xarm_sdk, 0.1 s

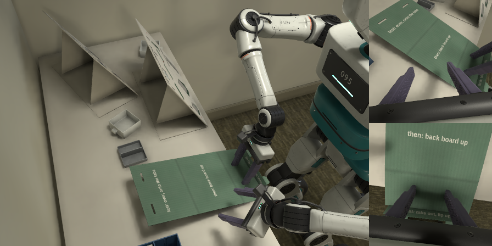R 446 5 14, 27 0 -96, 2 -100 0, 70. L 550 142 85, 29 -66 -70, -78 -58 22, 80. Camera 851 598 1033, -22 -63 -74, -94 33 0
right.set_servo_cartesian([446.0, 4.8, 14.4, 180.0, -15.5, 1.0])
right.set_gripper_position(464)
left.set_servo_cartesian([549.6, 142.1, 84.9, 162.2, -43.0, -41.1])
left.set_gripper_position(534)

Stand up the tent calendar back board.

right.set_servo_cartesian([444.4, 3.7, 6.6, 179.9, -23.0, 1.0])
left.set_servo_cartesian([555.1, 122.4, 65.5, 149.5, -39.5, -22.7])
